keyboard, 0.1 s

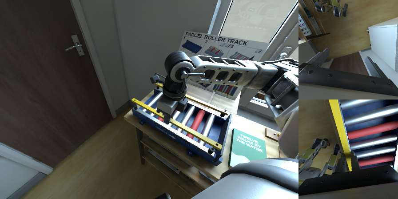R 73 339 253, 0 100 0, 59 0 81, 15. L -428 107 84, 0 100 0, -92 0 -39, 110. Base. Head -23 44. Camera 447, 0 69 72, 100 0 0

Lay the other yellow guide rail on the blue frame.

R> f4 x15
